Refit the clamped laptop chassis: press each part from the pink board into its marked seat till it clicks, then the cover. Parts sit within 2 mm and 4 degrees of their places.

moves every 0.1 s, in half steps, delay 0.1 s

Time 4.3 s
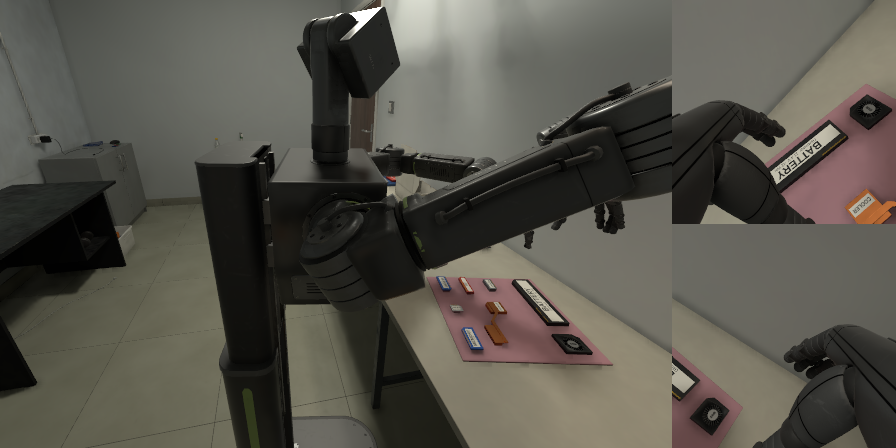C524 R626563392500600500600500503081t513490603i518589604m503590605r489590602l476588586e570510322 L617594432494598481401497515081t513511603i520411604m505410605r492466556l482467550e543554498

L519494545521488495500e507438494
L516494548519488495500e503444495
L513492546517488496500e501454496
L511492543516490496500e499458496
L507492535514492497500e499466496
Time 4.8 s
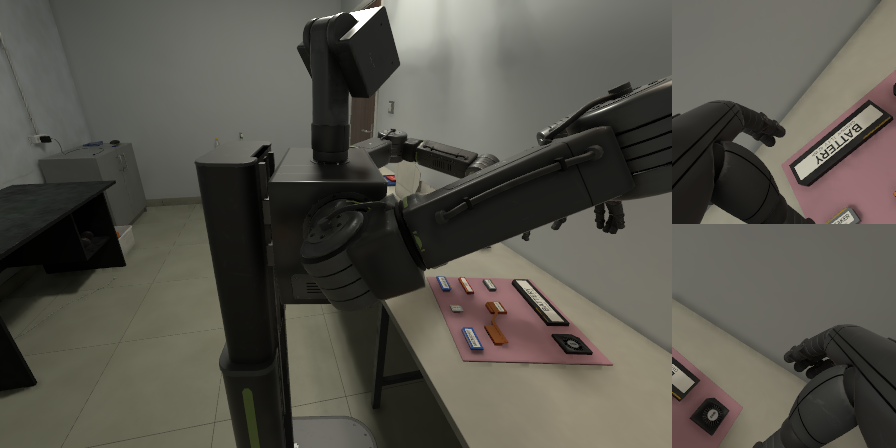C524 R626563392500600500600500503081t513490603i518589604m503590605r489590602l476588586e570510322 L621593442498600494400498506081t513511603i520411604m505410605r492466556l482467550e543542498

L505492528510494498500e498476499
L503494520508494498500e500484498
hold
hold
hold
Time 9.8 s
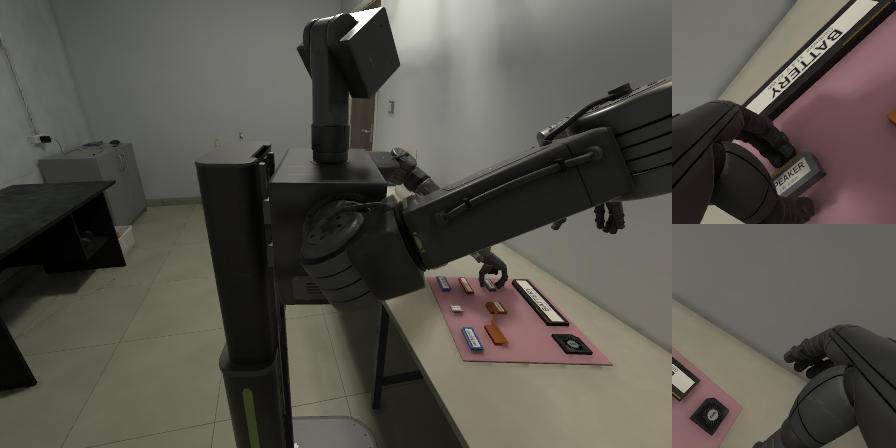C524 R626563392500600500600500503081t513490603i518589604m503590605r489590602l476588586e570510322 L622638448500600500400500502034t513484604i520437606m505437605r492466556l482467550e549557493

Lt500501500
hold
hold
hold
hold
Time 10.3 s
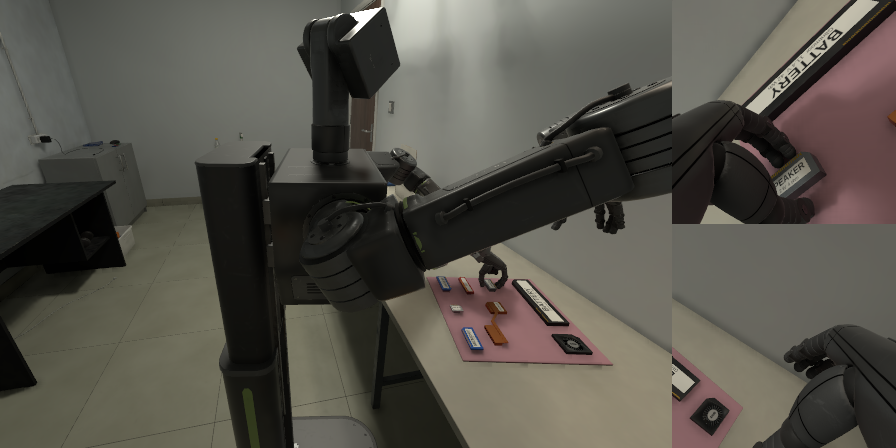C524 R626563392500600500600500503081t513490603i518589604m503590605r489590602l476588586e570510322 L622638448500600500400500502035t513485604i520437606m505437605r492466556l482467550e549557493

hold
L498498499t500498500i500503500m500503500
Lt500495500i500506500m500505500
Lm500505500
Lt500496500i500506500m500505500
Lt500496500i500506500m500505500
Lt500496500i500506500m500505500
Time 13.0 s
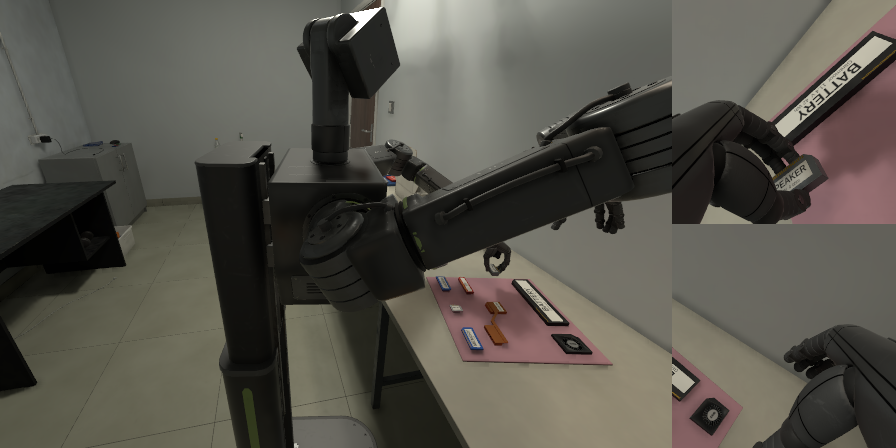C524 R626563393500600500600500503081t513490603i518589604m503590605r489590602l476588586e570510323 L621624448500600500400500502019t513478604i520447606m505446605r492466548l482466544e546551496

B493527520
B490536526
B488544531
B486550536
B484555540
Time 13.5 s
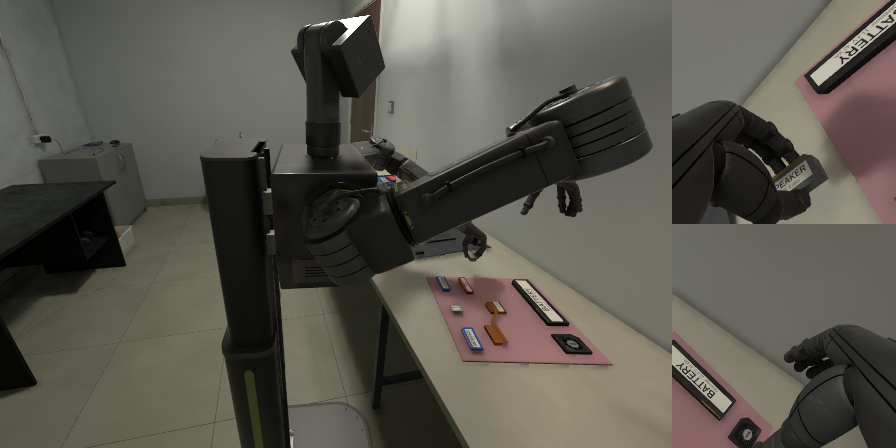C524 R620563418500600500599500511081t513490603i518589604m503590605r489590602l476588586e570510344 L611624473500600500400500494019t513478604i520447606m505446605r491465547l482465543e532551516

B482559543
B482561545
B481563546
B481563546
B482561545
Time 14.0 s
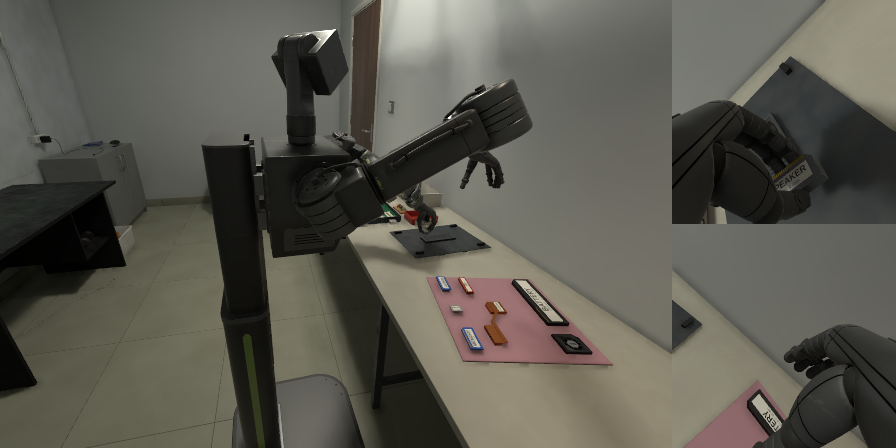C524 R601563469500600500596500526081t513490603i518589604m503590605r489590602l476588586e563510388 L584624522500600500402500479019t513478604i520447606m505446605r491465547l482465543e500551551

B483558543
B485554540
B486548535
B488541530
B491534524
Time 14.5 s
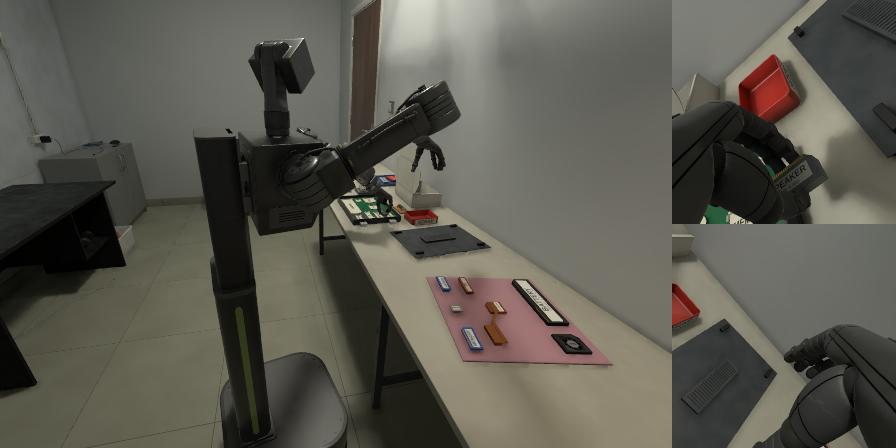C524 R576563515500600500591500540081t513490603i518589604m503590605r489590602l476588586e551510428 L551624565500600500407500464019t513478604i520447606m505446605r491465547l482465543e464551581

B494525518
B496516512
hold
hold
hold
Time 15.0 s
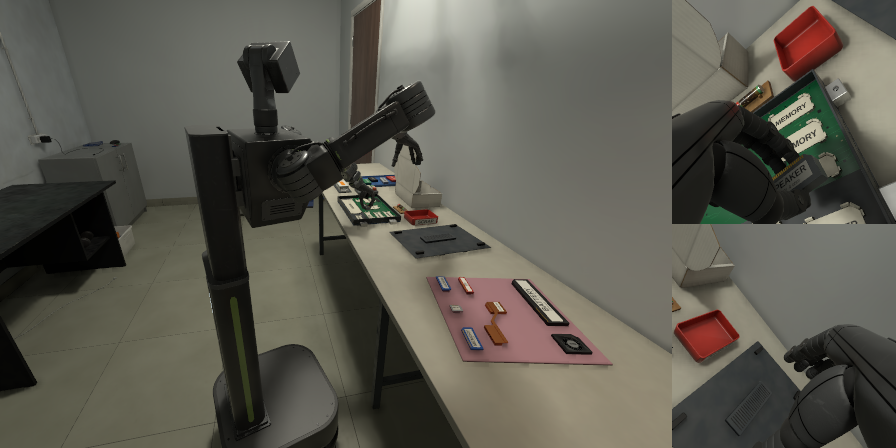C524 R564563532500600500589500546081t513490603i518589604m503590605r489590602l476588586e544510444 L536624580500600500409500459019t513478604i520447606m505446605r491465547l482465543e448551591

L479500489500516500500 B500501500
L456506488500528500500
L450528488500532500500
L462546489500524500500
L481542488500514500500
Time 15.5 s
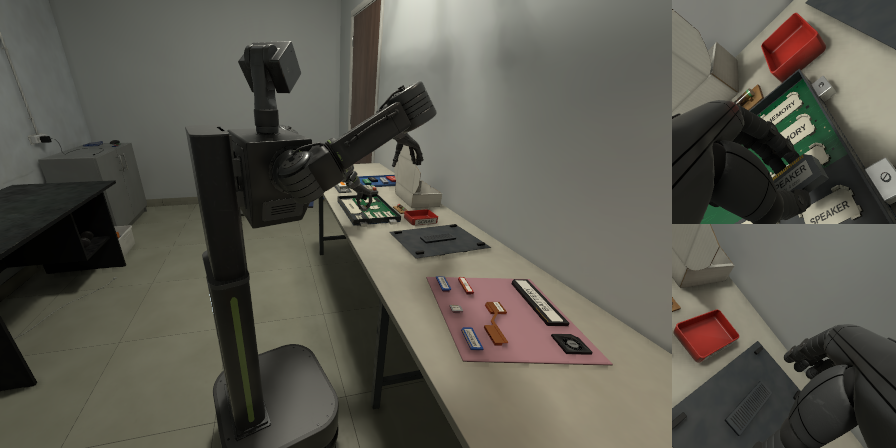C524 R564563532500600500589500546081t513490603i518589604m503590605r489590602l476588586e544510444 L531626578500600500404500471019t513478604i520447606m505446605r491465547l482465543e442552592

hold
hold
L498502499
hold
hold
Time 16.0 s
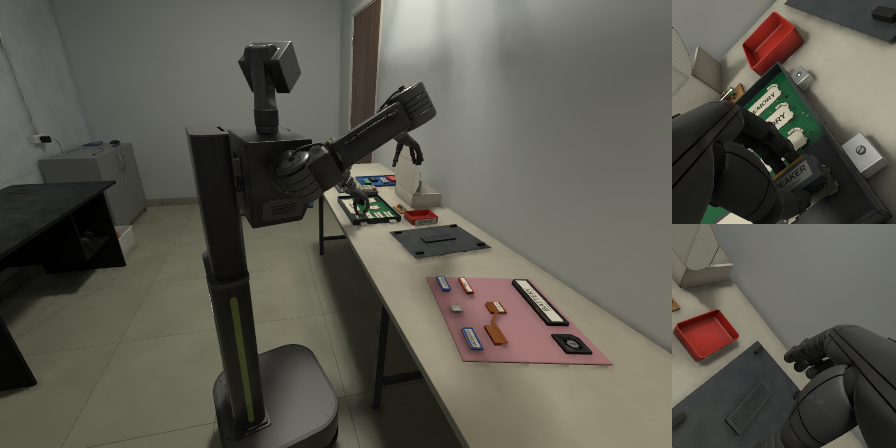C524 R564563531500600500589500546081t513490603i518589604m503590605r489590602l476588586e544510444 L530631577500600500403500475019t513478604i520447606m505446605r491465547l482465543e442554592

L500500498
L498504500500502502500
L496508501
L496512501
L496512499
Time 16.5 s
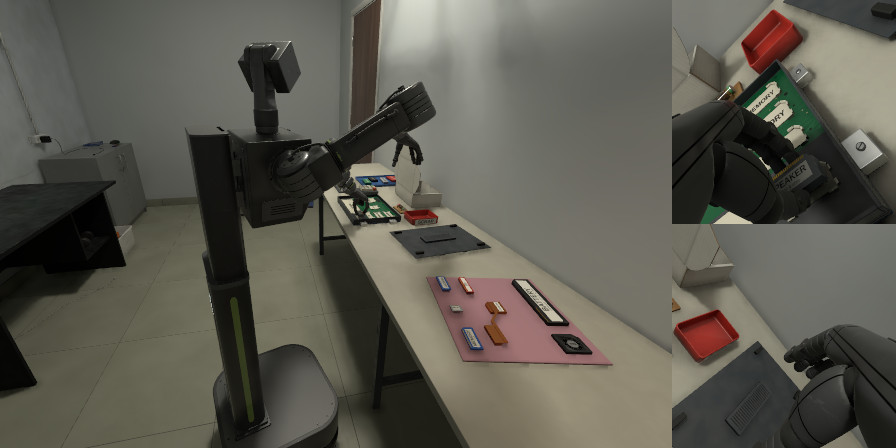C524 R564563531500600500589500546081t513490603i518589604m503590605r489590602l476588586e544510444 L530632578500600500403500476019t513478604i520447606m505446605r491465547l482465543e442554592

L498512499
L500512498
L500512498
L500514498
L499514496t502480494i498512496r500499499
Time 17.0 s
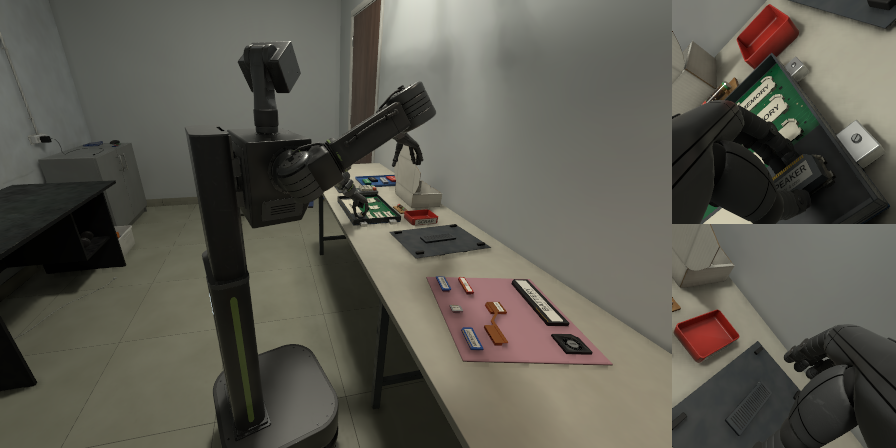C524 R564563531500600500589500546081t513490603i518589604m503590605r489590602l476588586e544510444 L529635578499600500403499476019t513478604i520447606m505446605r491465547l482465543e443555591

L498512499
L498498499
hold
hold
hold
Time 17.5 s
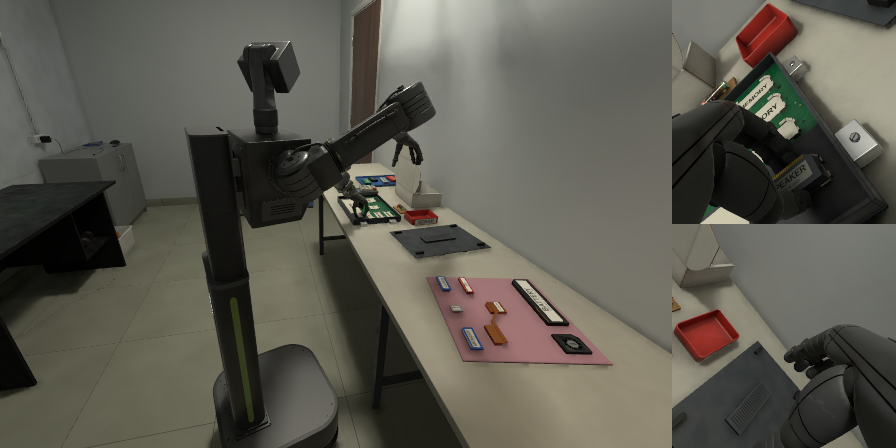C524 R564563531500600500589500546081t513490603i518589604m503590605r489590602l476588586e544510444 L529635578500600500403500476019t513478604i520447606m505446605r491464547l482465543e443556591

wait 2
L497500497t503471489i497516494m500513495r500500501
L497502497t506459477i496524489m499520490
L497506497t506456473i496526487m499522488
L497510497t507455473i496527487
L498514499m498523488r500500499
L498518499t507456473
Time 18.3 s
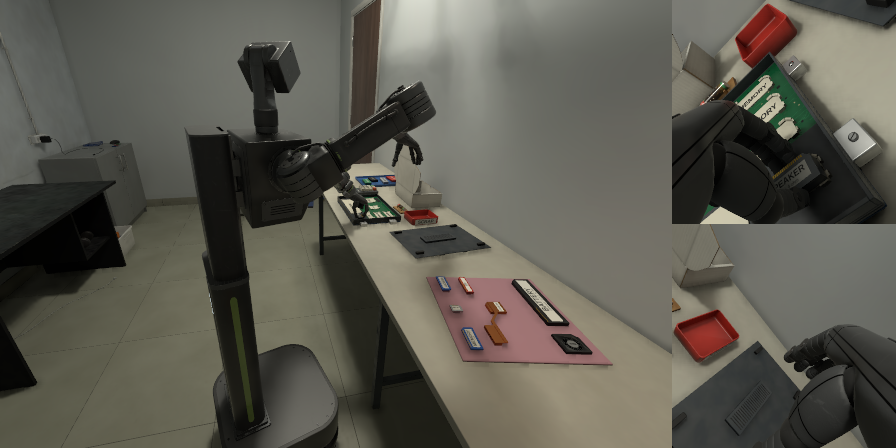C524 R564563531500600500589500546081t513490603i518589604m503590605r489590602l476588586e544510444 L529636578500600500403500476017t513477604i519447606m504447605r491464547l482465543e443556591

L498522499
L498528499
L498532499
L497534497500500502500
L497538497
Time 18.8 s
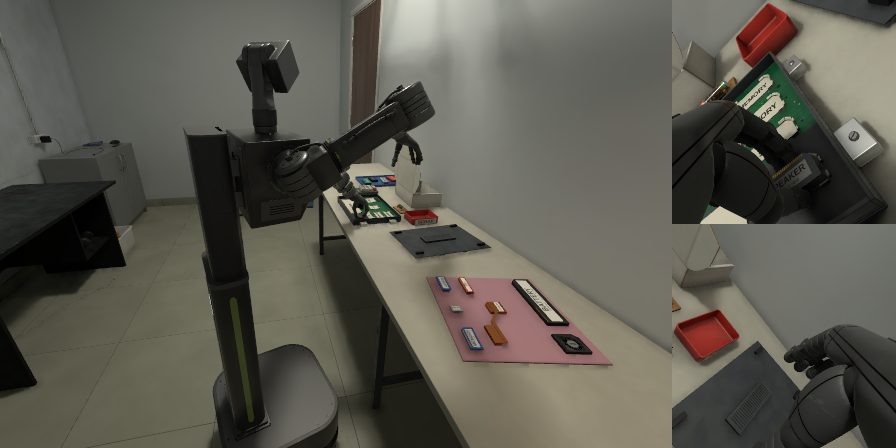C524 R564563531500600500589500546081t513490603i518589604m503590605r489590602l476588586e544510444 L529636578501600500403501476017t513477604i520448605m507447605r492464547l482465543e443557591

L495542497
L502502501500500500500
hold
hold
Li496524488
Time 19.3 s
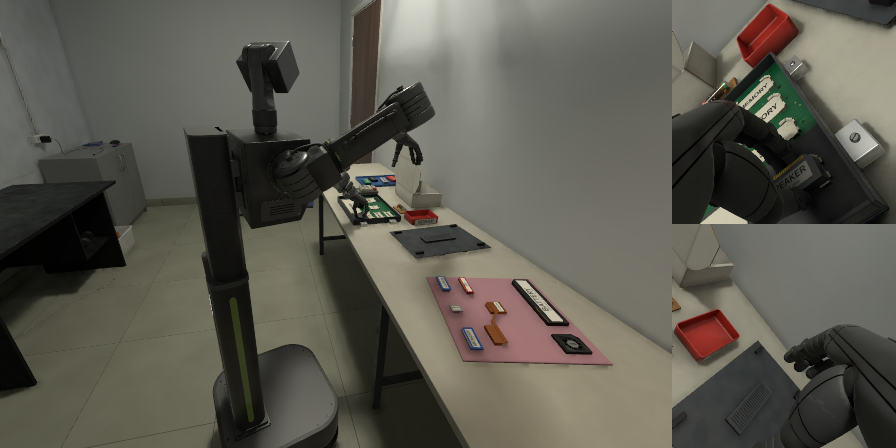C524 R564563531500600500589500546081t513490603i518589604m503590605r489590602l476588586e544511444 L530636578501600500403501476017t513479604i520449605m507449604r492464547l482465543e443557591

hold
hold
hold
L500502500t504462482i497518492m497516492
Lt501486497i499506498m499506498
Lt500501500i499500500m501500500
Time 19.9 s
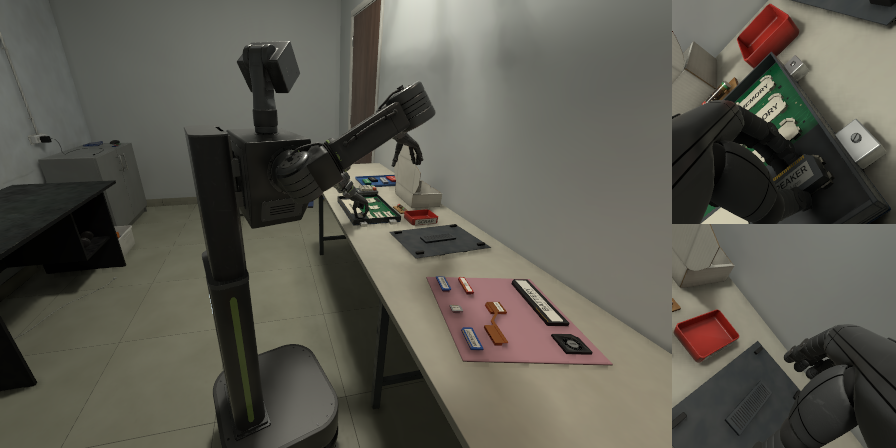C524 R564563531500600500589500546081t513490603i518589604m503590605r489590602l476588586e544510444 L530636578501600501403501475018t514479605i522450605m503449605r492464547l482465543e443557591

Lt499501500i498498500m504499500
L499504496t499501499i499498500m501498500
Lt499501500i500497500m501497500
Lt499503499i500494500m501494500r500501501l500500501
Lt499502500i500492500m500494500r500502503l501502502
